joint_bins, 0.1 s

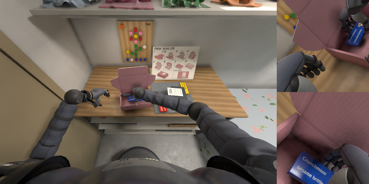R joints 49 15 -78 87 18 -71 66, 548 21 817, 0 -1 -100, 99 15 0, 50, tips 15 14 124, 21 79 125, 4 79 125, -12 79 122, -28 76 109. L joints 2 34 -6 123 39 -75 1, 465 234 907, 6 -3 -100, -91 42 -7, 62, tips 15 -8 124, 21 -86 125, 4 -85 125, -13 -86 122, -27 -88 110. Torso joints 745. Base. Head 0 53. Camera 125 0 1449, 61 0 -80, 0 -100 0

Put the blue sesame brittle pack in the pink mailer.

126 127 128 124 126 131 128 93 128 128 128 128 128 128 128 128 128 128 128 128 128 128 128 128 128 128 128 128 128 128 167 128 128 128 128 128 128 128 128 128 128 128 128 128 128 128 128 128 128 128 128 128
